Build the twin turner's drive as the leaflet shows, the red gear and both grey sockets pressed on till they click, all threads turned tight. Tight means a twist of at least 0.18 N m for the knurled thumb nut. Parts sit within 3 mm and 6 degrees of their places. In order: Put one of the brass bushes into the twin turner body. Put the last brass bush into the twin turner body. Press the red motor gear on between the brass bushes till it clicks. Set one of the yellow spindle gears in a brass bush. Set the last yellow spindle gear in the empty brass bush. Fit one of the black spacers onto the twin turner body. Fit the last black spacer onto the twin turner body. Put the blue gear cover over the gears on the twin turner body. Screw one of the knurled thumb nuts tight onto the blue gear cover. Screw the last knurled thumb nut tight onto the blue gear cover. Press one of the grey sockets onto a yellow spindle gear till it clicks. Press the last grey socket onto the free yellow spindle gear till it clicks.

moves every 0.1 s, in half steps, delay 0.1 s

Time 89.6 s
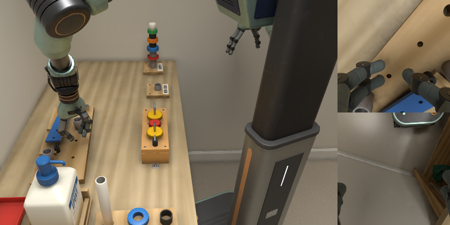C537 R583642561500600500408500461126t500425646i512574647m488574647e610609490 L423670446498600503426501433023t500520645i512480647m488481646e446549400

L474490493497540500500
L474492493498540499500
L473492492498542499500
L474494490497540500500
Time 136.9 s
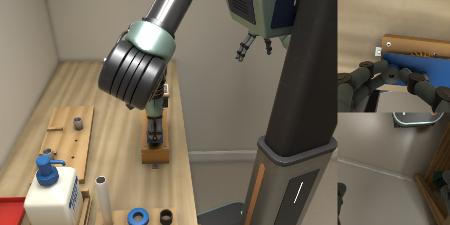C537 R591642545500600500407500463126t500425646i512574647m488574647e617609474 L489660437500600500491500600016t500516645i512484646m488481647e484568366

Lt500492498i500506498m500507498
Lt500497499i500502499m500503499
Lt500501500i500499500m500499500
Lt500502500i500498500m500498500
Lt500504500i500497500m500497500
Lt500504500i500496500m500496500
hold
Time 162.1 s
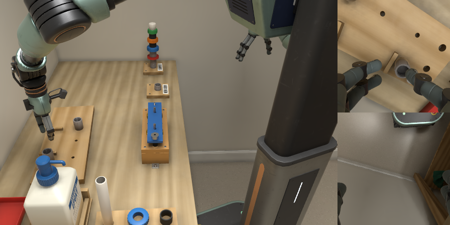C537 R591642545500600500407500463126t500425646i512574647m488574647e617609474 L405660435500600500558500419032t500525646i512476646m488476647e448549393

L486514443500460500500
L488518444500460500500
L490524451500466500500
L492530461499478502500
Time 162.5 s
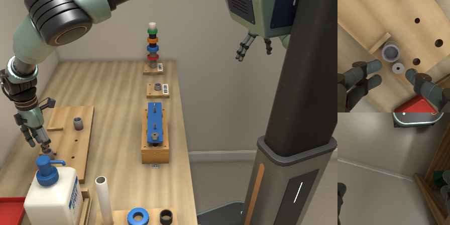C537 R591642545500600500407500463126t500425646i512574647m488574647e617609474 L401664423500600500580500440032t500525646i512476646m488476647e450552391

L497526476499490502500
L499514489
hold
L503498500500500500500
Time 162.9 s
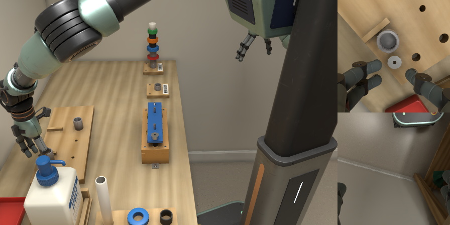C537 R591642545500600500407500463126t500425646i512574647m488574647e617609474 L400668420500600500583500444032t500525646i512476646m488476647e453558390

hold
hold
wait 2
L504494498
hold
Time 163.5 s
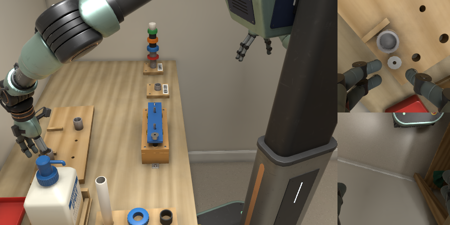C537 R591642545500600500407500463126t500425646i512574647m488574647e617609474 L400668420500600500583500444032t500525646i512476646m488476647e453557390

hold
hold
L503512497
L503526497500498500500
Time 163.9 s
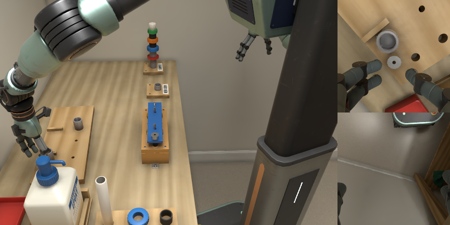C537 R591642545500600500407500463126t500425646i512574647m488574647e617609474 L400668420500600500583500444032t500525646i512476646m488476647e452557390

L504540498
L503544500
L503540500
L503528500
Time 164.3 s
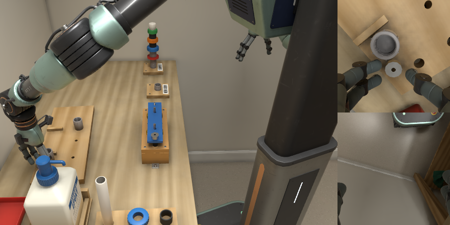C537 R591642545500600500407500463126t500425646i512574647m488574647e617609474 L400677420500600500583500444032t500525646i512476646m488476647e458570393

L503514500
hold
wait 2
Lt500495500i500505500m500505500
hold
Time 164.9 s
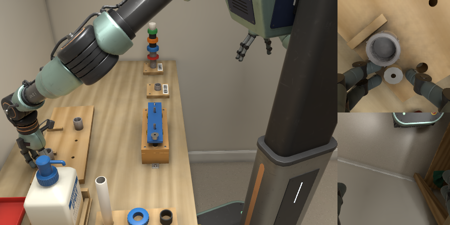C537 R591642545500600500407500463126t500425646i512574647m488574647e617609474 L400679420500600500583500444032t500525646i512476646m488476647e458573395

Lt500495500m500505500
Lt500495500i500505500m500505500
Lt500495500i500505500m500505500
Lt500499500i500505500m500506500
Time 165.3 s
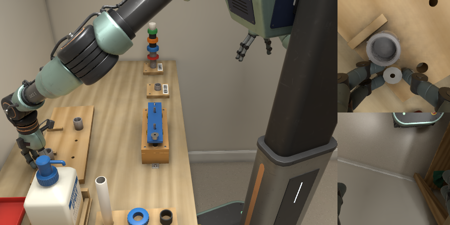C537 R591642545500600500407500463126t500425646i512574647m488574647e617609474 L400679420500600500583500444020t500519646i512482647m488481647e458573395

Li500505500m500501499
Lt500496498i500501499m500503498
Lt500489496i500504498m500506497
Lt500485495i500506497m500509497
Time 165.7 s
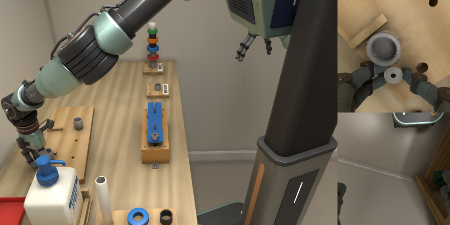C537 R591642545500600500407500463126t500425646i512574647m488574647e617609474 L400679420500600500583500444018t500519646i512484647m488483647e458573395

L501490498t500489496i500506498m500508498
L501478498
L500454500t500491497m500509497
L497428503
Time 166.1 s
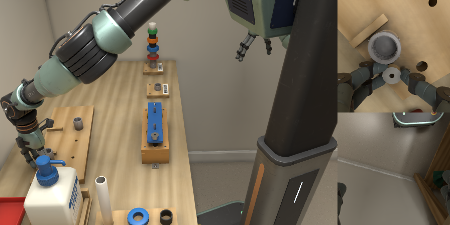C537 R591642545500600500407500463126t500425646i512574647m488574647e617609474 L400678420500600500583500445016t500516645i512484646m488482647e458571394

L490410515502494501500i500507498m500510497
L475408534502484501500t500490496
L463428548501478498500m500510497
L459462547501478498500
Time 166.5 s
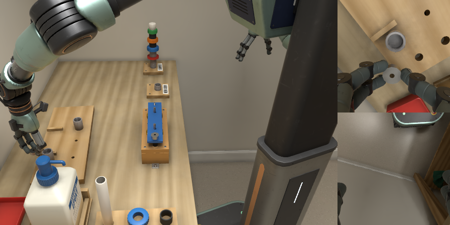C537 R591642545500600500407500463126t500425646i512574647m488574647e617609474 L397662423499600500586501449016t500517645i512484646m488482647e449552391

L462490544500480500500
L467500540500482500500t500489496i500508497m500511496
L477502554500480500500
L491504580500474500500
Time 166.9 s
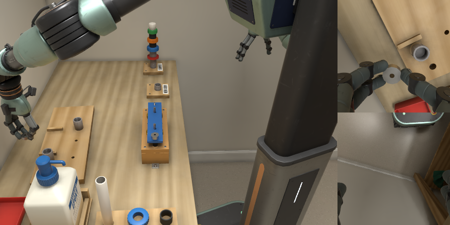C537 R591642545500600500407500463126t500425646i512574647m488574647e617609474 L388658434500600501593500463016t500517645i512484646m488482647e451565401

L519504597500468503500
L554496596500466503500
L584486577500466503500
L600480561502466501500
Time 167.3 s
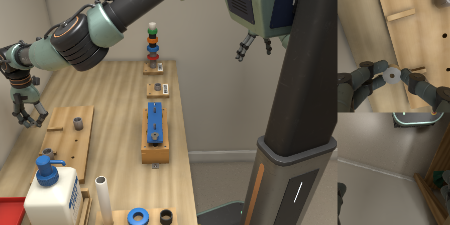C537 R591643545500600500407500463126t500425646i512574647m488574647e617609474 L394659452499600500599501484016t500517645i512485646m488483647e453571404

L608480552500464500500t500488495i500508497
L610480551501464498500t500487495i500509497m500512496
L608480552501464498500
L608480552501464498500
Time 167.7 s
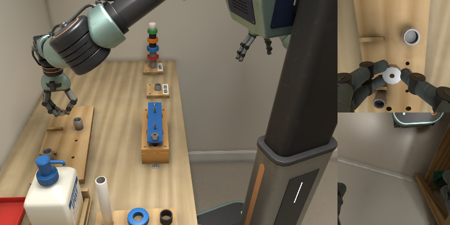C537 R591642545500600500407500463126t500425646i512574647m488574647e617609474 L416655463498600500600501509016t500517645i512485646m488483647e455569398

L608480550500464500500
L608478550500464500500
L608478550500466500500
L611480552501466498500
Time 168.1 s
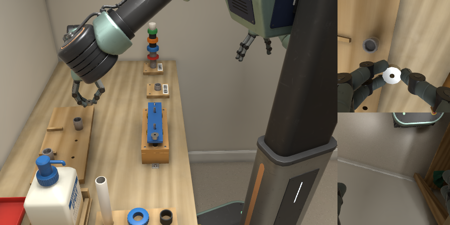C537 R591642545500600500407500463126t500425646i512574647m488574647e617609474 L435652472498600500595502530016t500517645i512485646m488483647e459575398

L610480551500464500500
L607480551500464500500
L610480551500466500500
L611482549500466500500
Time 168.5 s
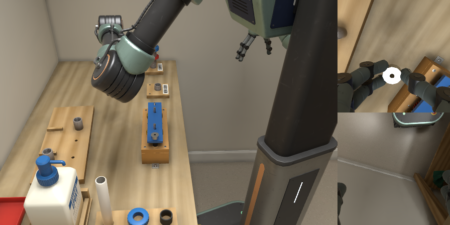C537 R591642545500600500407500463126t500425646i512574647m488574647e617609474 L457648482498600500585502553016t500517645i512485646m488483647e474592404

L611486544500466500500
L615492539500466500500
L600508516500466500500
L565536480500466500500
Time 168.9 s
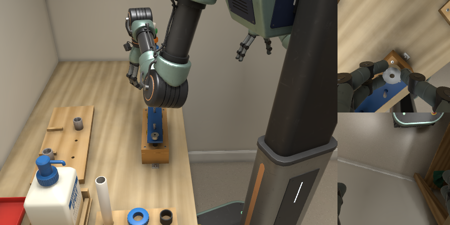C537 R591642545500600500407500463126t500425646i512574647m488574647e617609474 L479645491498600499570502571016t500517645i512485646m488483647e503607418

L532554454498472499500
L510554455500480500500
L498540472500490500500
L498520487500496500500
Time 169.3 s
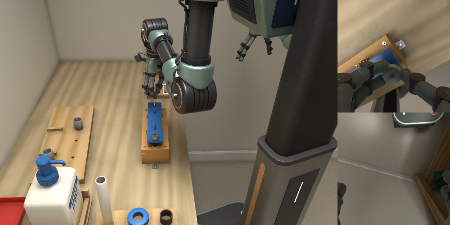C537 R592642545500600500407500463126t500425646i512574647m488574647e617609474 L489654485498600499554502584016t500517645i512485646m488483647e516608412

L501504498
hold
hold
L500498497501500498500t500484494i500511496m500514495
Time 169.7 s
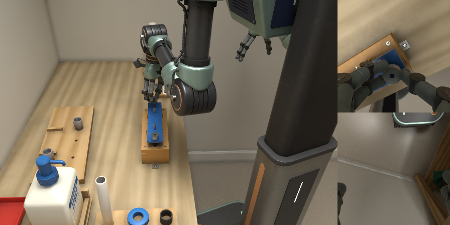C537 R592643545500600500407500463126t500425646i512574647m488574647e617609474 L488657484499600498553502585016t500517645i512485646m488483647e515608411

L500502497503500497500t500483493i500512495m500515494
L500504500503500497500
L500504500
L500504500
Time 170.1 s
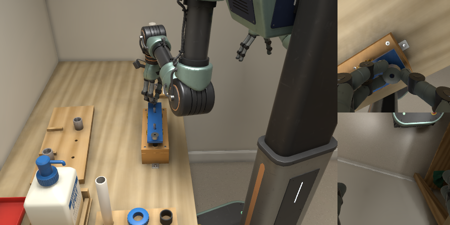C537 R592642545500600500407500463126t500425646i512574647m488574647e617609474 L488658484500600500553500585015t500516645i512485646m488483647e514607410

L501504498
L504504498
L503504500
L501506498
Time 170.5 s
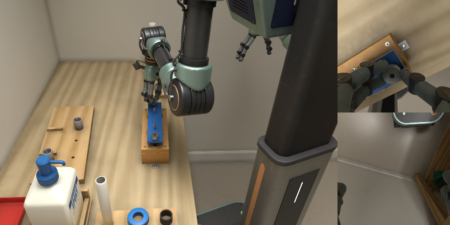C537 R592642545500600500407500463126t500425646i512574647m488574647e617609474 L488659484500600500553500585015t500516645i512485646m488483647e514607410

L500506500
L501504498
hold
L501498498502500501500
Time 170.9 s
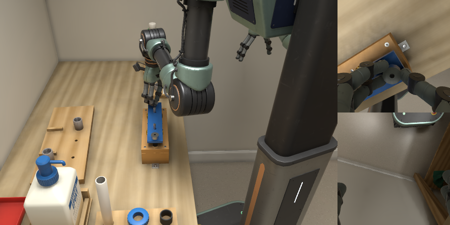C537 R592642545500600500407500463126t500425646i512574647m488574647e617609474 L488660484500600500553500585015t500516645i512485646m488483647e514607410

hold
hold
L503498500500544500500t500485494i500511496m500514495
L503498500500588500500
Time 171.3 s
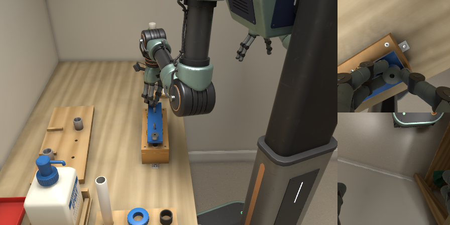C537 R592642545500600500407500463126t500425646i512574647m488574647e617609474 L488660484500600500553500585015t500516645i512485646m488483647e515607409

L504498498500612500500t500487495i500509497m500512496
L503498497500614500500t500488495
L503498497500616500500i500508497m500511496
L503500497500614500500t500489496
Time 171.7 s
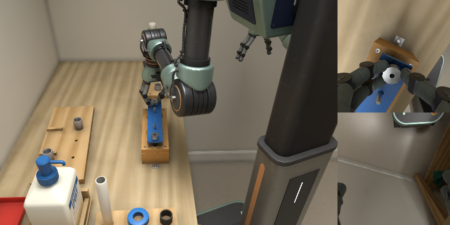C537 R591642545500600500407500463126t500425646i512574647m488574647e617609474 L488660484500600500595500532016t500516645i512485646m488483647e515607409

L501500496500614500500m500511497
L501498496500614500500
L501498496500612500500m500510497
L500500494500614500500
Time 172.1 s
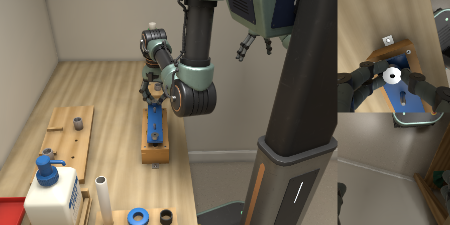C537 R592642545500600500407500463126t500425646i512574647m488574647e617609474 L489660483500600500589500455016t500517646i512485646m488483647e515607409

L500500494500616500500i500507498
L498498496500614500500t500489496
L498500496500614500500
L497500497500614500500
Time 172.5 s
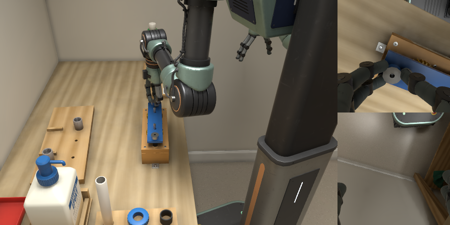C537 R592642545500600500407500463126t500425646i512574647m488574647e617609474 L488660483500600500530500404016t500517646i512485646m488483647e514607408

L497500497500612500500
L497500497500612500500
L496500499500612500500
L497500500500616500500
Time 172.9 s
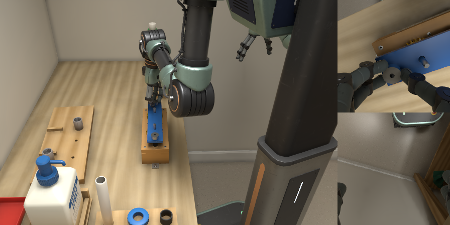C537 R592642545500600500407500463126t500425646i512574647m488574647e617609474 L488660483500600501453501412016t500517646i512485646m488483647e513607407

L497498500499616502500
L497498500499616502500
L497500500500614500500
L499500502500614500500
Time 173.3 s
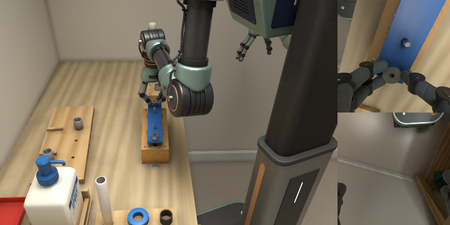C537 R592642545500600500407500463126t500425646i512574647m488574647e617609474 L487660483500600500402500483016t500516646i512484646m488482647e513607408

L499500502502614501500
L500500503502614501500
L500500503500612500500
L500500503500608500500
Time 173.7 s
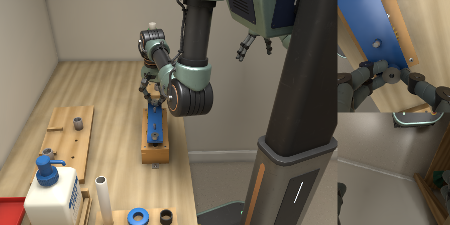C537 R592642545500600500407500463126t500425646i512574647m488574647e617609474 L487660484500600500413500549016t500516646i512484646m488482647e513607408

L502498501500570500500
L500498500
hold
L500500500502500501500
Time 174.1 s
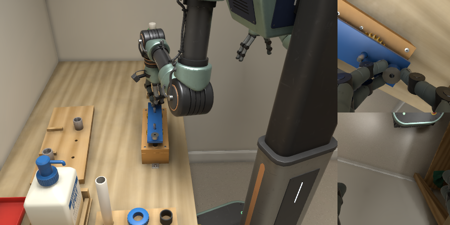C537 R592642545500600500407500463126t500425646i512574647m488574647e617609474 L487660484500600500449500586016t500516646i512484646m488482647e513607409

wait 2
Lt500493497i500506497m500508497
Lt500497499i500502499m500503499
Lt500501500i500499500m500499500
Lt500502500i500498500m500498500
Lt500504500i500497500m500497500
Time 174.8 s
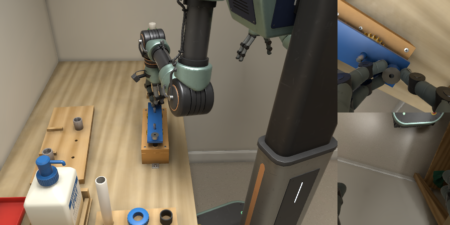C537 R592642545500600500407500463126t500425646i512574647m488574647e617609474 L487661484500600500449500586018t500517646i512483646m488481647e513607409

Lt500505500i500496500m500496500
Li500496500
Lt500503500
L503498497500492500500i500499500m500501499
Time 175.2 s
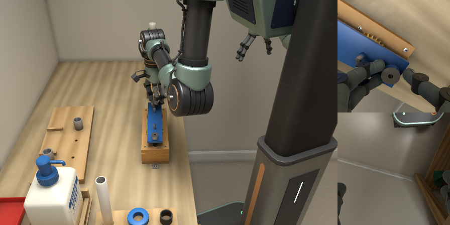C537 R591642545500600500407500463126t500425646i512574647m488574647e617609474 L487661484500600500449500586027t500522646i512479646m488477647e513607409

L503496497500454500500
L503496497500412500500
L503496497500386500500
L502496494500380500500
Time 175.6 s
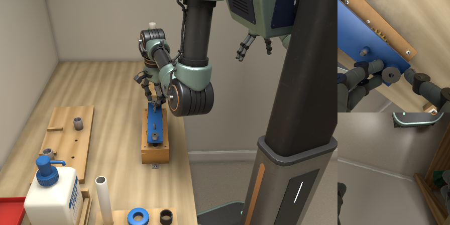C537 R592642545500600500407500463126t500425646i512574647m488574647e617609474 L487660484500600500419500559028t500523646i512478646m488478646e514607409

L501496496500380500500
L501498496500380500500
L503498497500380500500
L503500497500380500500
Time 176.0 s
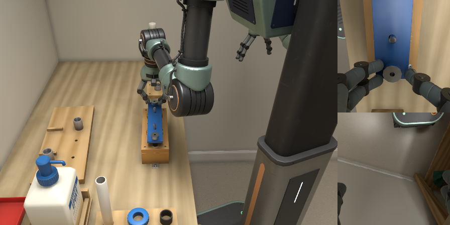C537 R592642545500600500407500463126t500425646i512574647m488574647e617609474 L488660483500600500402500480028t500523646i512478646m488478646e514607408

L503498497500378500500
L503498497500382500500
L503498497500382500500
L503500497502380501500
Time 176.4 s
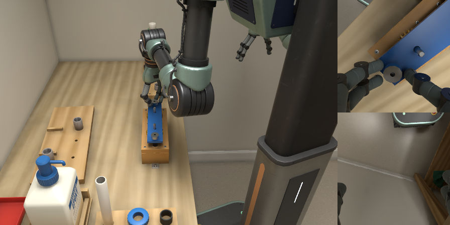C537 R592642545500600500407500463126t500425646i512574647m488574647e617609474 L488660483500600500441500419028t500523646i512478646m488478646e514607408

L501498498502382501500
L503498500500380500500
L503498500501380498500
L503500500501380498500
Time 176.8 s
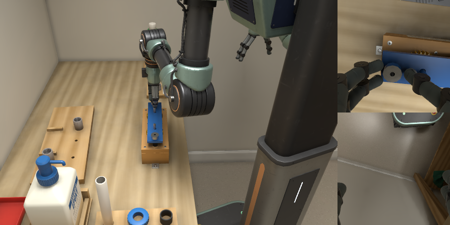C537 R592642545500600500407500463126t500425646i512574647m488574647e617609474 L488660483500600500531500405028t500523646i512478646m488478646e514607408

L501498498500380500500
L503498500500378500500
L503498500500380500500
L503498500500382500500
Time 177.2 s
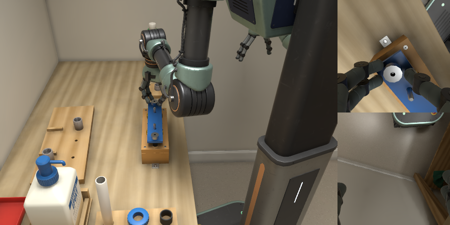C537 R592642545500600500407500463126t500425646i512574647m488574647e617609474 L488660483500600500587500450028t500523646i512478646m488478646e514607408

L500498500500380500500
L500498500500378500500
L500498500500382500500
L500498500500378500500
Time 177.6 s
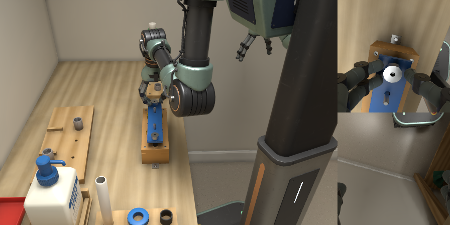C537 R592642545500600500407500463126t500425646i512574647m488574647e617609474 L488660484500600500595500530028t500523646i512478646m488478646e514607408

L500500500500378500500
L500500500500378500500
L500498500500382500500
L498498499500390500500
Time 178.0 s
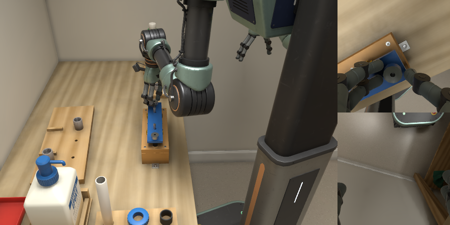C537 R592642545500600500407500463126t500425646i512574647m488574647e617609474 L488660484500600500531500595028t500523646i512478646m488478646e514607409

L500498497500426500500
L501498498500468500500
hold
hold
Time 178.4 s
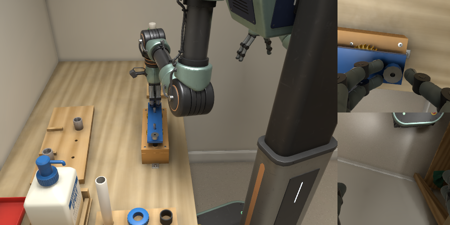C537 R592642545500600500407500463126t500425646i512574647m488574647e617609474 L488660484500600500488500599028t500523646i512478646m488478646e514607409

hold
hold
L500500497
hold
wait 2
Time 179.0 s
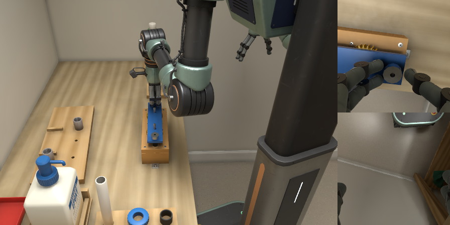C537 R592642545500600500407500463126t500425646i512574647m488574647e617609474 L488660484500600500488500599028t500523646i512478646m488478646e514607409

Lt500495500i500505500m500504500
hold
Lt500495500m500504500
Lt500495500i500505500m500504500
Lt500499500i500505500m500504500
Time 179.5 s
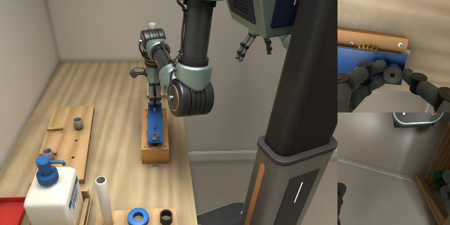C537 R592642545500600500407500463126t500425646i512574647m488574647e617609474 L488660484500600500489500599019t500519646i512483647m488482646e514607409

Li500501500m500504500
Lt500496498i500502499m500501499
Lt500491497i500504498m500503499
Lt500487495i500508497m500506497
Lt500487495m500507497
L501498498500526500500
